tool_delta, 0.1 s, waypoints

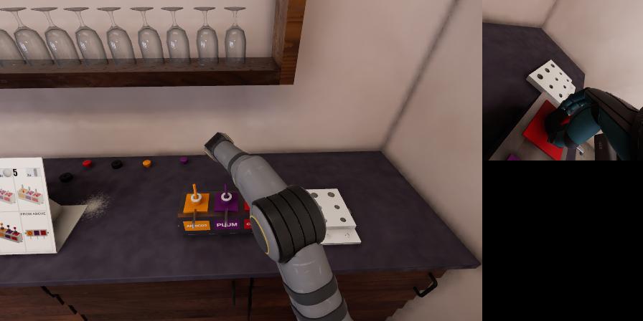R 49 525 480, -1 100 1, 100 1 -6, 37, tips 9 14 104, 19 62 105, 4 64 106. Base. Camera 662, 0 63 78, 100 0 0

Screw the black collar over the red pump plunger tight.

R498500502499499502512t501492500i500507500m500507500 B500499500
